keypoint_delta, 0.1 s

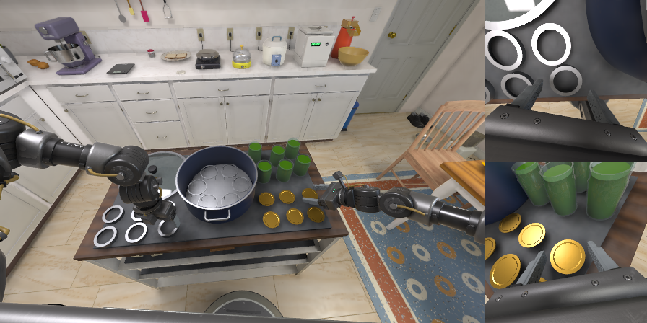R 291 643 409, -56 64 52, 68 0 74, 79. L -280 611 272, 0 100 0, 98 1 -19, 86. Camera 685, 0 73 68, 100 0 0

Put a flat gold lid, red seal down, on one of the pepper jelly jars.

R500501500511499512489498489 L500500500
